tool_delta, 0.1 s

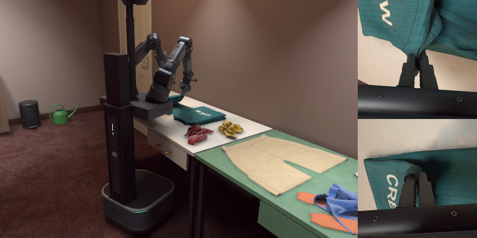R 49 595 2312, -16 89 43, 50 44 -74, 5. L -134 595 2189, -25 89 37, 50 45 -74, 7. Base. Camera 1491, 1 33 94, 100 -2 0

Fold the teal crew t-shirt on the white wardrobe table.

R500517508507499501498 L500518508506501501498 B500500500
